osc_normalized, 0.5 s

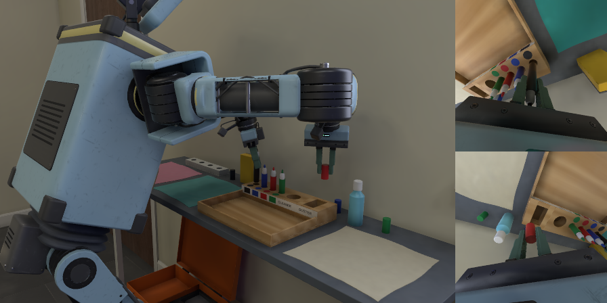R 464 -368 160, 15 9 -98, -55 84 -1, 19. L 467 -99 121, 19 -18 -97, 71 71 0, 18. Base. Camera -398 -989 452, 62 75 -23, 77 -64 0

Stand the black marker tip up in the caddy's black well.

[0.000, 0.000, 0.000, 0.000, 0.000, 0.000, 0.83, -0.001, 0.003, -0.153, 0.000, 0.000, 0.000, 0.78, 0.000, 0.000, 0.000]
